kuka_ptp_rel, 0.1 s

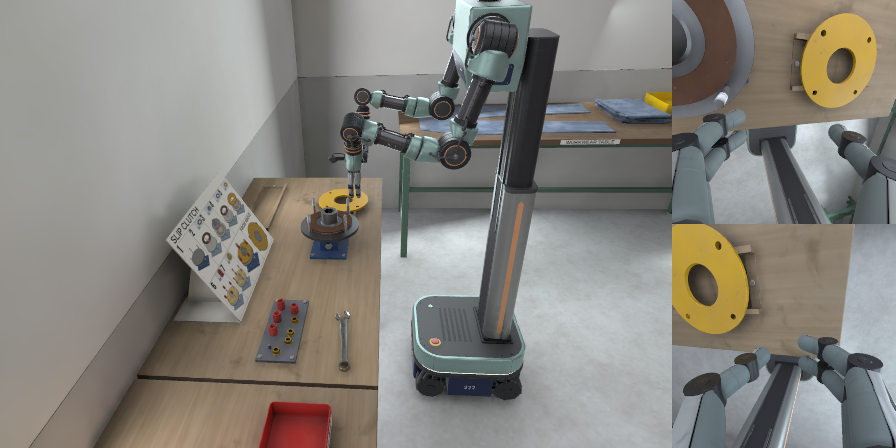R joints 8 3 95 18 -103 94, 456 -191 981, -1 26 -96, 0 -96 -26, 27, tips 0 -23 146, 12 22 147, -12 22 147. L joints 10 1 99 19 -109 96, 465 174 1022, -1 -29 -96, 0 -96 29, 83, tips 0 54 146, 12 -46 147, -12 -46 147. Torso joints 931. Base. Camera 368 1605 1699, 10 -86 -50, -99 -9 -4

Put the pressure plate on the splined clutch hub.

R: PTP_REL {A1 2.20, A2 -1.54, A3 -4.94, A4 0.74, A5 3.03, A6 -0.53}
R: GRIP(27.8)
L: PTP_REL {A1 1.60, A2 -1.46, A3 -5.41, A4 0.01, A5 3.98, A6 -0.94}
L: GRIP(65.9)
L: SET_thumb({thumb_x 0.0, thumb_y -2.1, thumb_z 0.0})
L: SET_index({index_x 0.0, index_y 3.3, index_z 0.0})
L: SET_middle({middle_x 0.0, middle_y 3.3, middle_z 0.0})
